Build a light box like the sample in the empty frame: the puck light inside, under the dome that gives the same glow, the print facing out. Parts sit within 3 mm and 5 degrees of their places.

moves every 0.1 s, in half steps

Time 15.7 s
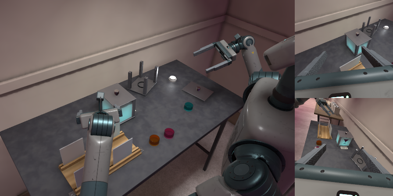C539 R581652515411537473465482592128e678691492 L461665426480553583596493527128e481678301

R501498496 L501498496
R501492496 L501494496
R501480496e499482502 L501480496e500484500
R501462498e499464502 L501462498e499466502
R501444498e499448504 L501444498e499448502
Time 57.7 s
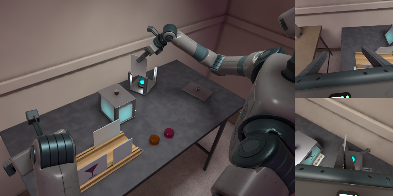C539 R499671541445579527545500589003e612657520 L426644356449569551568496573128e496635253

R503550499
R503566499
R503576499
R503580499
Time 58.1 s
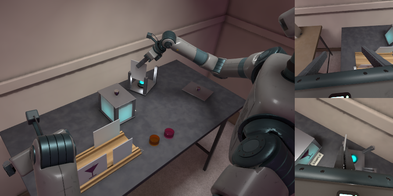C539 R499683541445579527545500589003e616662517 L426644356449569551568496573128e496635253

R503582499
R503578499
R503572499
R503558499
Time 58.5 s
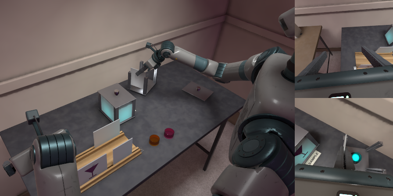C539 R499695541445579527545500589003e618665514 L426644356449569551568496573128e496635253

R501542498
R503528499
R503516499
hold
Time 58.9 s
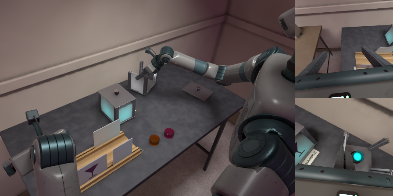C539 R499701541445579527545500589003e619668513 L426644356449569551568496573128e496635253

hold
hold
R500498500500500500523
hold
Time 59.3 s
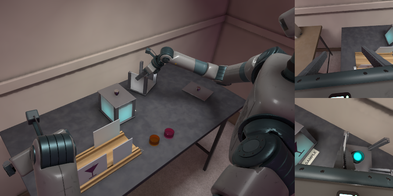C539 R499701541445579527545500589018e619668512 L426644356449569551568496573128e496635253

hold
hold
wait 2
R507486498e499504497
R510472495
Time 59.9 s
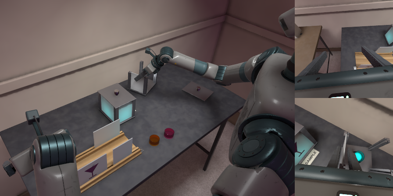C539 R499701541445579527545500589026e618668512 L426644356449569551568496573128e496635253

R517448487
R524428478500498500500
R526412452500490500500
R522410425500482500500
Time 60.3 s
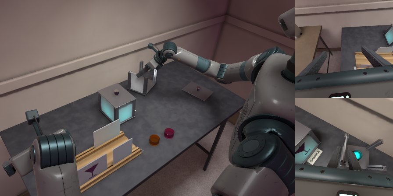C539 R502691537445579527543500590026e620665515 L426644356449569551568496573128e496635253

R517420396500474500500
R510438379498468499500
R504454367498464499500
R499466361498462499500
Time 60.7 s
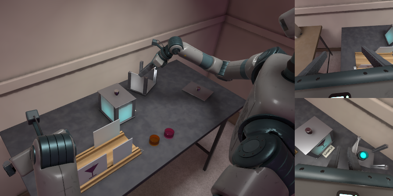C539 R504679519441579517528500596026e620662517 L426644356449569551568496573128e496635253

R497476356499460497500
R496484353499460497500
R493490355499458497500
R491494354500458500510
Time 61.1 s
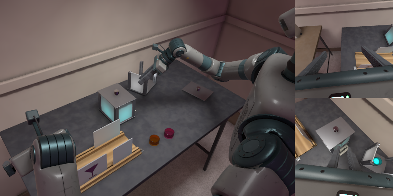C539 R503676495440580504506500600026e614664515 L426644356449569551568496573128e496635253

R490498356500458500500
R491500354498458499500
R490504356499460497500
R492506356499460497500
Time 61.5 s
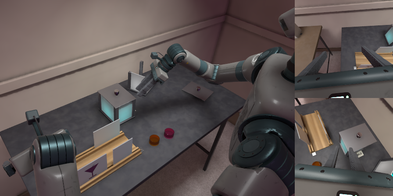C539 R501676470441580489482500598036e605667511 L426644356449569551568496573128e496635253

R492506356500460500500
R492508358500458500500
R492512358500460500500e427526447
R489516360501460498500e426526442
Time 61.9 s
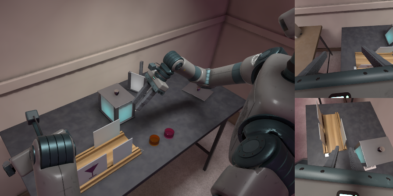C539 R499678446445580477460499591036e593671504 L426644356449569551568496573128e496635253

R489522360498462499500
R487526365498462499500
R487538378498466499500
R488542395500472500500
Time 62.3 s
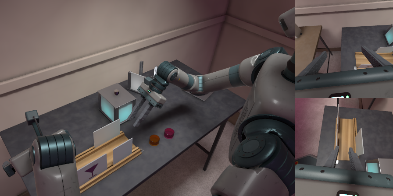C539 R497683423452581465441500581036e582675494 L426644355449569551568496573128e496634253

R490542427500482500500
R493536456500490500500
R497522482
R500510494
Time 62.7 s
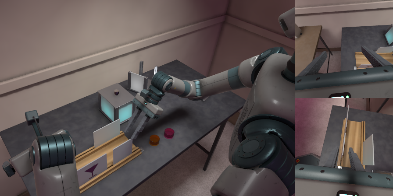C539 R495689414456581462434500575036e579678488 L426644355449569551568496573128e496634253

hold
hold
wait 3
R503498503
hold
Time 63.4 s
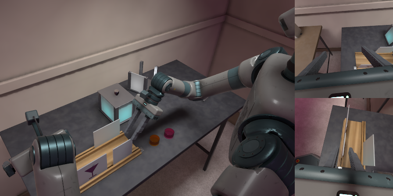C539 R495690413456581462434500575036e579678488 L426644355449569552568496573128e496635253

hold
hold
R499506497
R494516492500498500500
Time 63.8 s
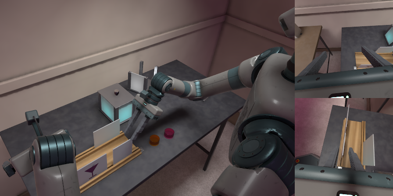C539 R494690413456581461434500575036e579678488 L426644355449569551568496573128e496635253

R485534482
R475548475
R471556474
R474552477
